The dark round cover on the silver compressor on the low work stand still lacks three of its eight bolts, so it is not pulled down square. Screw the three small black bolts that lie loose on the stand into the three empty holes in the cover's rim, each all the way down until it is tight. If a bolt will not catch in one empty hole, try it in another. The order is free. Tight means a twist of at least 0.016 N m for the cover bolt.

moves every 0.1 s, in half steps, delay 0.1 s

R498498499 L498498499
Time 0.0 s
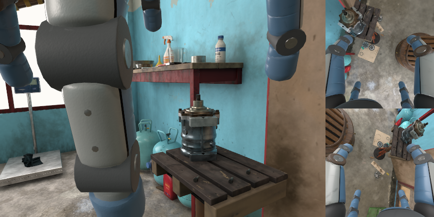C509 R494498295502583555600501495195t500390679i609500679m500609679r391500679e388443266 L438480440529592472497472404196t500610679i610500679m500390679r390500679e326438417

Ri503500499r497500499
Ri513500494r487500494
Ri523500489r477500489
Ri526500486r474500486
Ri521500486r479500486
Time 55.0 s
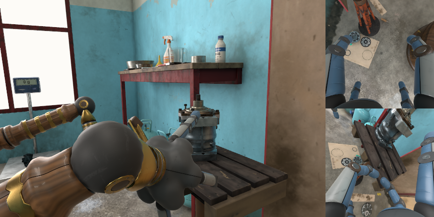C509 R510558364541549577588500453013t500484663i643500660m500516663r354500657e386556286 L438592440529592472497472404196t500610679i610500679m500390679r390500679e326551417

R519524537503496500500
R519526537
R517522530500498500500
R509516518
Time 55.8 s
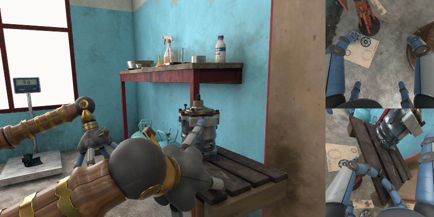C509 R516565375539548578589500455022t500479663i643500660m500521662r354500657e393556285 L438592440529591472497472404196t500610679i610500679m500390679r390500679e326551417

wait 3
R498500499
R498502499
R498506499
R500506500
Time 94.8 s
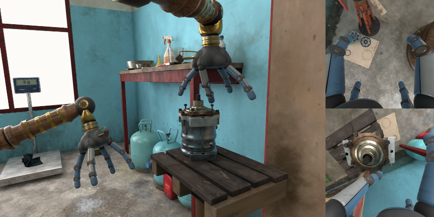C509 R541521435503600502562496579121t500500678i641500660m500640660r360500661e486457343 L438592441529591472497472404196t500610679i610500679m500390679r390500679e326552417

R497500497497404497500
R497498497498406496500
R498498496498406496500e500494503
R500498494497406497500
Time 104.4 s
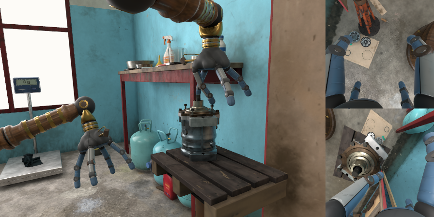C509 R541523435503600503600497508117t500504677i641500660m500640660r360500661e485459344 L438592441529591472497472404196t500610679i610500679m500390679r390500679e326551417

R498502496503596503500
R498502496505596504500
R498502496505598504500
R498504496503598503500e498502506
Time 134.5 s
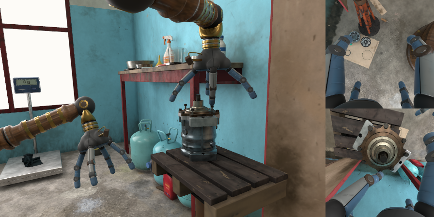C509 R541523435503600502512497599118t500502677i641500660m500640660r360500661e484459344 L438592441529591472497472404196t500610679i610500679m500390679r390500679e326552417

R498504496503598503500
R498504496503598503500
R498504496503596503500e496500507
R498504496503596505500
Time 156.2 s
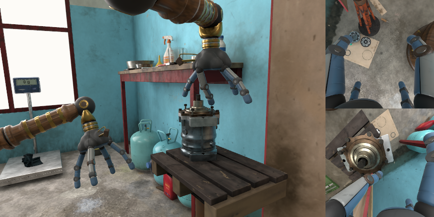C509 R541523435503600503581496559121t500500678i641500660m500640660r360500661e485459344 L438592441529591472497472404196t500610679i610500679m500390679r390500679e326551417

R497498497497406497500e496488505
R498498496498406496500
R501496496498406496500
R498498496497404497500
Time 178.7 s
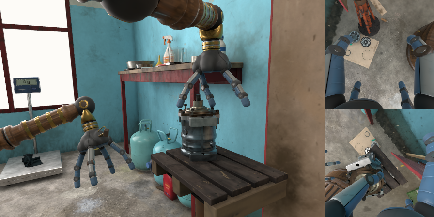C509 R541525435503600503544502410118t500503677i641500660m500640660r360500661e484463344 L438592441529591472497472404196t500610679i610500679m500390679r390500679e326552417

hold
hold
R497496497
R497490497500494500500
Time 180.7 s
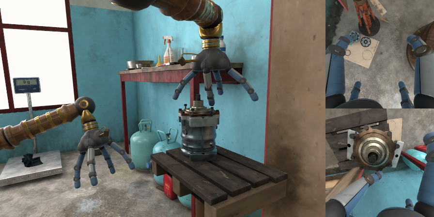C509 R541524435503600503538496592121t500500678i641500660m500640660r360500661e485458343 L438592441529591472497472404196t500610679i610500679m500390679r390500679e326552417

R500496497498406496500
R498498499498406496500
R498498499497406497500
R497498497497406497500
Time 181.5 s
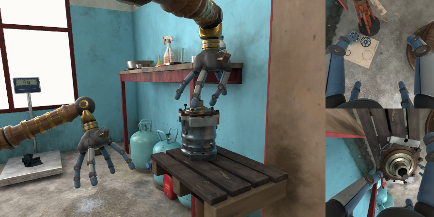C509 R541524435503600503412501548121t500500678i641500660m500640660r360500661e486456342 L438592441529591472497472404196t500610679i610500679m500390679r390500679e326552417

R498500499497406497500
R498498496497406497500
R498502496500430497500
R498510496501470498500
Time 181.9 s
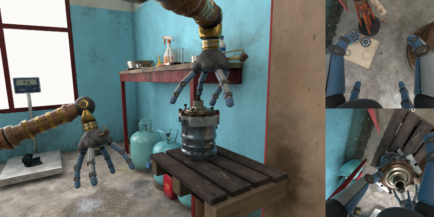C509 R541524435503600503401504485121t500500678i641500660m500640660r360500661e486455342 L438592441529591472497472404196t500610679i610500679m500390679r390500679e326552416

R500510497500520500500e491500511
R498504499500566503500
R497504497502592504500
R497504497503598503500
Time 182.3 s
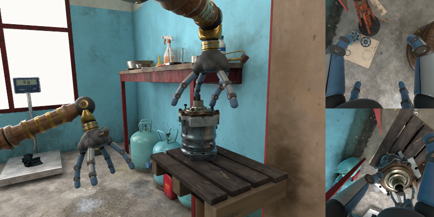C509 R541525435503600503401504485119t500502678i641500660m500640660r360500661e486455343 L438592441529591472497472404196t500610679i610500679m500390679r390500679e326552416

R498504496503598503500
R497504497503598503500
R497504497503598503500
R497504497505596504500
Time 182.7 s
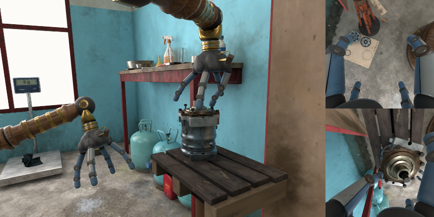C509 R541525435504600503417502555118t500502677i641500660m500640660r360500661e486457343 L438592441529591472497472404196t500610679i610500679m500390679r390500679e326552416

R498504496503596505500
R498504496502598504500
R497504497503598503500
R497504497503596503500
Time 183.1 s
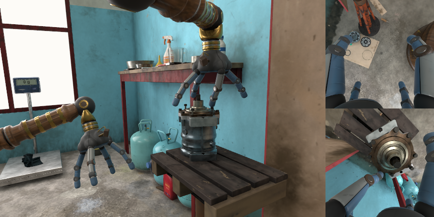C509 R541525435503600502475498597118t500502677i641500660m500640660r360500661e485459344 L438592441529591472497472404196t500610679i610500679m500390679r390500679e326552416

R498504496502596504500
R498504496502598504500
R497504497503598503500e498498506
R497504497503598503500
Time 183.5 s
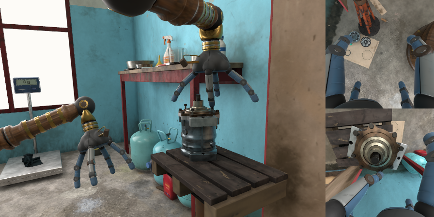C509 R541525435502600502546497589118t500502677i641500660m500640660r360500661e484460345 L438592441529591472497472404196t500610679i610500679m500390679r390500679e326552417

R500502497503596503500
R500502497503596503500
R498502496503598503500
R495502496505598504500
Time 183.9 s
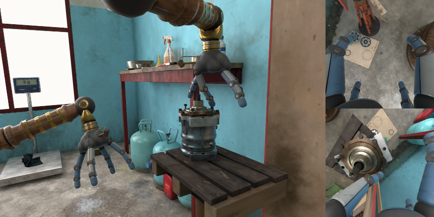C509 R541525435503600503594497535118t500503677i641500660m500640660r360500661e484461345 L438592441529591472497472404196t500610679i610500679m500390679r390500679e326552416

R495504496505596504500
R498502496503596503500
R497502497502596504500e492498509
R497504497502598504500
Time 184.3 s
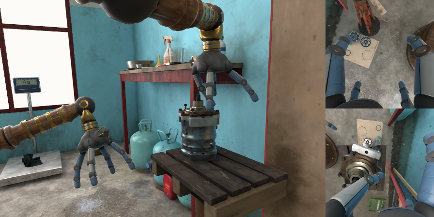C509 R541525435503600504593499463118t500503677i641500660m500640660r360500661e484463344 L438592441529591472497472404196t500610679i610500679m500390679r390500679e326552416

R497502497503598503500
R497502497503596503500
R498502496503584503500
R498502496502548501500
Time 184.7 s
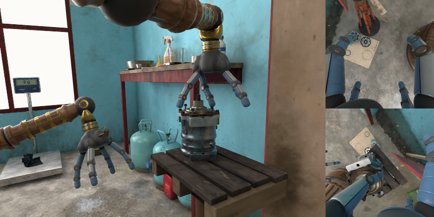C509 R541525435503600504545502411118t500503677i641500660m500640660r360500661e483464345 L438592441529591472497472404196t500610679i610500679m500390679r390500679e326552416

R498502496500516500500
hold
hold
R497496497
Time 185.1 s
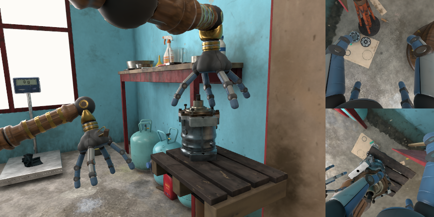C509 R541525435503600503524503403118t500503677i641500660m500640660r360500661e483465345 L438592441529591472497472404196t500610679i610500679m500390679r390500679e326552416

R497490497500494500500e502484501
R498488499500460500500e502480501
R501492496498424499500e499482504
R498498496497408497500e496488505
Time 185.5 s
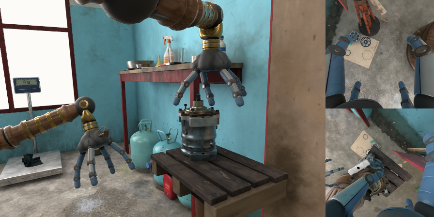C509 R541524435503600503537502407120t500500678i641500660m500640660r360500661e484463344 L438592441529591472497472404196t500610679i610500679m500390679r390500679e326552417

R497496497498404496500
R497496497500404497500
R500498497497406497500
R500498497497406497500
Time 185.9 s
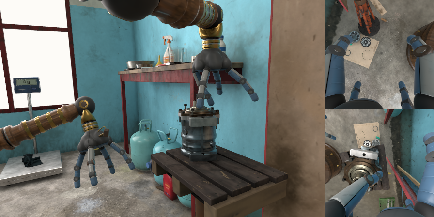C509 R541524435502600504593499463121t500500678i641500660m500640660r360500661e484462344 L438592441529591472497472404196t500610679i610500679m500390679r390500679e326552416

R497498497497404497500e495486509
R498498496497406497500
R498498496498406496500
R497498497498406496500
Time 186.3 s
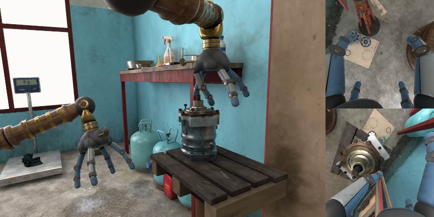C509 R541524435502600503596497526121t500500678i641500660m500640660r360500661e484460344 L438592441529591472497472404196t500610679i610500679m500390679r390500679e326552416

R500498497497406497500
R500498497497404497500e495484512
R498498496497404497500
R498496496497406497500
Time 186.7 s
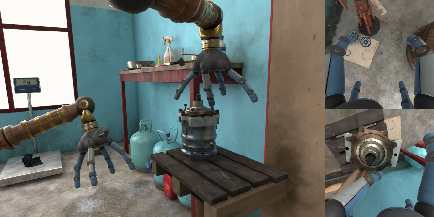C509 R541524435503600502546497589121t500500678i641500660m500640660r360500661e485459344 L438592441529591472497472404196t500610679i610500679m500390679r390500679e326552416

R498498496497406497500
R497498497498406496500
R497498497498406496500
R498498496497406497500e496490505
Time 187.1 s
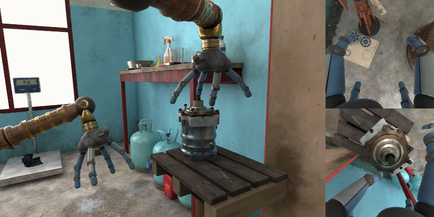C509 R541524435503600503475498597121t500500678i641500660m500640660r360500661e485458344 L438592441529591472497472404196t500610679i610500679m500390679r390500679e326552416

R500498497497406497500
R500498497498406496500
R497498497498404496500
R498498496497404497500
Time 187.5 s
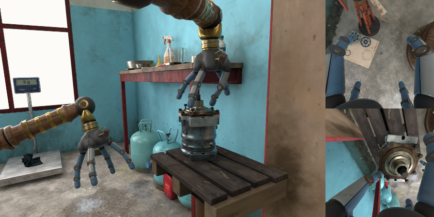C509 R541524435504600503417502555121t500500678i641500660m500640660r360500661e486457343 L438592441529591472497472404196t500610679i610500679m500390679r390500679e326552416

R498498499497406497500e494490510
R498498499498406496500
R500496497498406496500
R498502496498430499500
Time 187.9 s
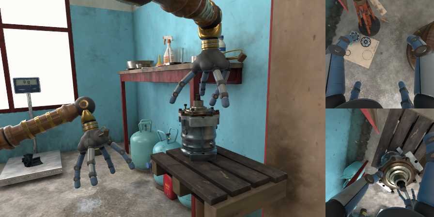C509 R541524435504600503401504485121t500500678i641500660m500640660r360500661e486456342 L438592441529591472497472404196t500610679i610500679m500390679r390500679e326551416

R498510496500470500500
R497510497502520501500
R498504496502566501500
R498506496503592503500
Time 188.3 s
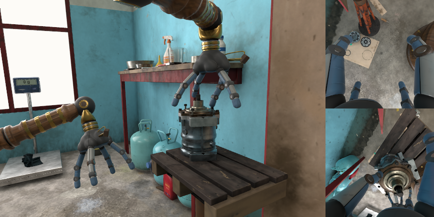C509 R541525435504600503403504477120t500501678i641500660m500640660r360500661e486457342 L438592441529591472497472404196t500610679i610500679m500390679r390500679e326551416

R497506497502598504500
R497506497503598505500
R497506497503598503500
R498506496503598503500
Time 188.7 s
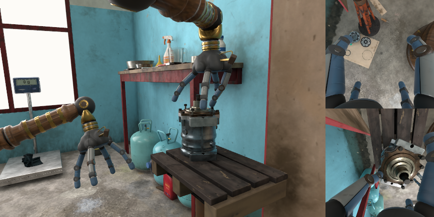C509 R541525435504600503412502548119t500501678i641500660m500640660r360500661e485458343 L438592441529591472497472404196t500610679i610500679m500390679r390500679e326551416

R495506496502596504500
R495506496503596505500
R497506497505598504500
R497506497503598503500
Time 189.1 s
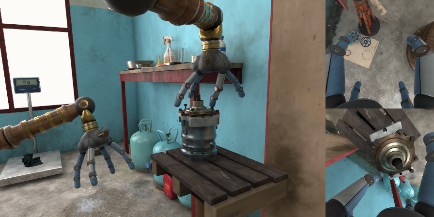C509 R541525435503600503466498594119t500501678i641500660m500640660r360500661e484460344 L438592441529591472497472404196t500610679i610500679m500390679r390500679e326552416

R497506497502596504500e491496511
R497506497502596504500
R497504497503598503500
R497506497505598504500
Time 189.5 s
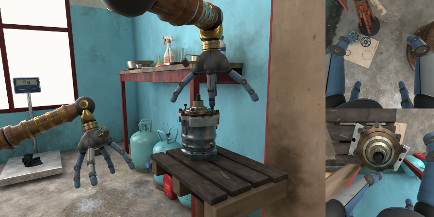C509 R541525435503600502538497593119t500502678i641500660m500640660r360500661e484460345 L438592441529591472497472404196t500610679i610500679m500390679r390500679e326552416

R497506497505596504500
R497504497503596503500
R497504497502598504500
R498504496502598504500
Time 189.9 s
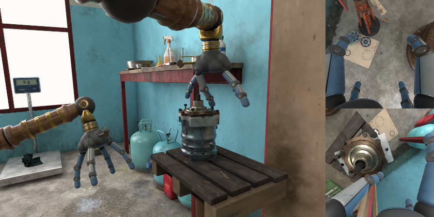C509 R541525435503600503590496543117t500503677i641500660m500640660r360500661e483463345 L438592441529591472497472404196t500610679i610500679m500390679r390500679e326552416

R498504496503596503500e497502503
R498504496503596503500
R498502496503598503500
R495504496505598504500
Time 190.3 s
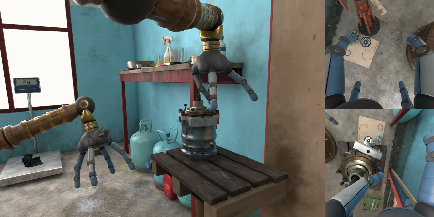C509 R541525435503600503598498481117t500504676i641500660m500640660r360500661e483463345 L438592441529591472497472404196t500610679i610500679m500390679r390500679e326552416

R495504496505596504500
R498502496502596504500
R498504496502598504500e492500509
R497504497503586503500
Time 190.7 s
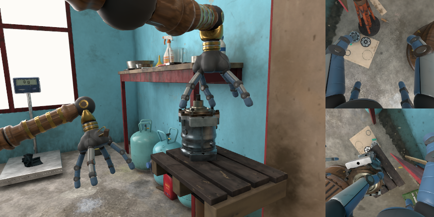C509 R541525435502600503553502415117t500504676i641500660m500640660r360500661e482465346 L438592441529591472497472404196t500610679i610500679m500390679r390500679e326552416

R497504497502548501500
hold
R497504497500502500500
hold
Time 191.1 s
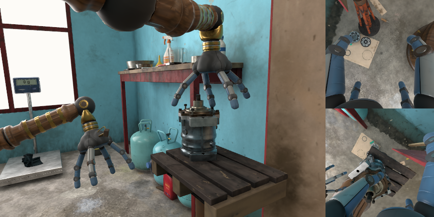C509 R541525435503600503525503403116t500504676i641500660m500640660r360500661e482466346 L438592441529591472497472404196t500610679i610500679m500390679r390500679e326552416

R497500497
R497492497
R497488497500488500500
R498490496500452497500
R498494496498420496500
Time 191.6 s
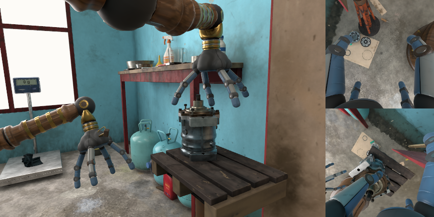C509 R541524435503600503533502406120t500500678i641500660m500640660r360500661e482466346 L438592441529591472497472404196t500610679i610500679m500390679r390500679e326552416

R498498496497406497500
R498498496497404497500e502482504
R500498497500404497500
R500496497500404497500
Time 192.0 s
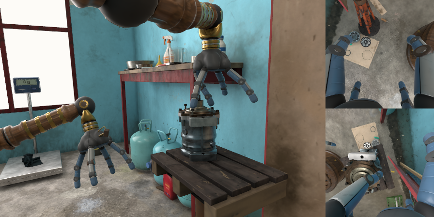C509 R541524435503600503587499450121t500500678i641500660m500640660r360500661e483464345 L438592441529591472497472404196t500610679i610500679m500390679r390500679e326552416

R497496497497404497500
R497496497497404497500e499476507
R497500497497412497500e504466501
R501508496500446497500
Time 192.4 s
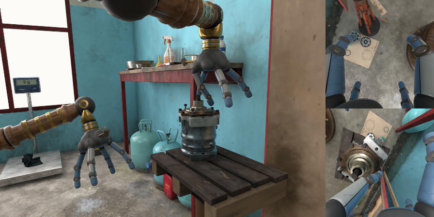C509 R540524435502600503598497522121t500500678i641500660m500640660r360500661e484462344 L438592441529591472497472404196t500610679i610500679m500390679r390500679e326552416

R501514496
hold
R500508497502508501500
R500508497500540503500
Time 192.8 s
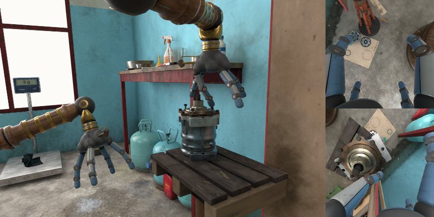C509 R541525435503600504593496536119t500502678i641500660m500640660r360500661e485460343 L438592441529591472497472404196t500610679i610500679m500390679r390500679e326552416

R500508497502576504500
R498508496503592503500
R498506496503594503500e499506502
R498506496502594504500
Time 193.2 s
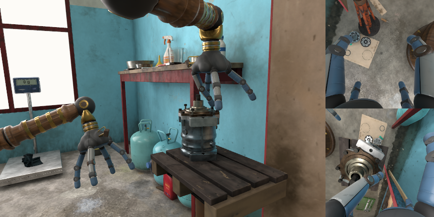C509 R541525436502600504598498483116t500504676i641500660m500640660r360500661e484461344 L438592441529591472497472404196t500610679i610500679m500390679r390500679e326552416

R498504496502594504500
R497504495503594503500
R497504495503594503500
R498504496502594504500e492500506
